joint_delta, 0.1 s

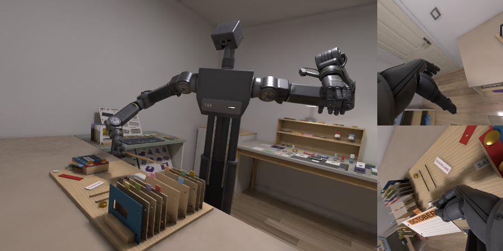R joints -46 62 19 96 123 -50 55, 338 -382 142, 28 95 -12, 35 -22 -91, 0, tips 12 35 103, 20 43 105, 5 44 105, -9 35 47, -18 35 42. L joints -45 82 68 133 80 -81 36, 395 360 419, 0 0 -100, -100 0 0, 81, tips 13 10 103, 18 -89 104, 3 -90 105, -11 -90 102, -24 -88 86. Torso joints 845. Base. Camera 1102 124 400, -96 -27 -12, -29 95 10

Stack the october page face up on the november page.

R581572379430534429603501t506537473i494477487m498479486r500500500l500500500 L500501500499501500500500 B500500500
